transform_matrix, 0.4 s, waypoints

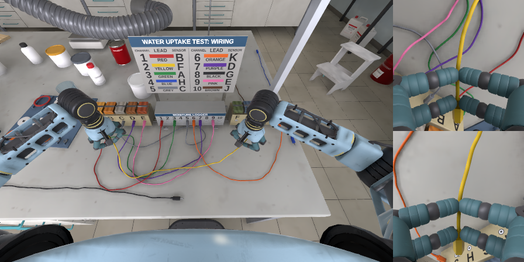R 427 -190 112, 7 -6 -100, 66 75 0, 0, tips 19 -6 109, 19 8 109, -19 9 108, -19 -9 108. L 430 330 116, 7 6 -100, -66 75 0, 0, tips 19 7 109, 19 -7 109, -19 -9 109, -19 8 108. Base. Head 0 56. Camera 124 1 643, 55 0 -83, 0 -100 0
right matrix: -0.747 0.661 0.068 0.427 0.658 0.750 -0.064 -0.190 -0.094 -0.003 -0.996 0.112; gripper: 0.000; thumb: 0.019 -0.006 0.109; index: 0.019 0.008 0.109; middle: -0.019 0.009 0.108; ring: -0.019 -0.009 0.108
left matrix: -0.752 -0.656 0.067 0.430 -0.653 0.755 0.058 0.330 -0.089 0.000 -0.996 0.116; gripper: 0.000; thumb: 0.019 0.007 0.109; index: 0.019 -0.007 0.109; middle: -0.019 -0.009 0.109; ring: -0.019 0.008 0.108
base: 0.000 0.000 0.000
head: 0.001 0.981

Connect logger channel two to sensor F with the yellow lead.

right matrix: -0.863 0.499 0.083 0.439 0.497 0.867 -0.049 -0.191 -0.097 -0.001 -0.995 0.105; thumb: 0.019 -0.003 0.107; index: 0.019 0.003 0.106; middle: -0.019 0.006 0.106; ring: -0.019 -0.006 0.106
left matrix: -0.888 -0.454 0.080 0.444 -0.452 0.891 0.041 0.268 -0.090 0.000 -0.996 0.111; thumb: 0.019 0.005 0.108; index: 0.019 -0.004 0.106; middle: -0.019 -0.006 0.106; ring: -0.019 0.004 0.106
head: 0.003 0.979
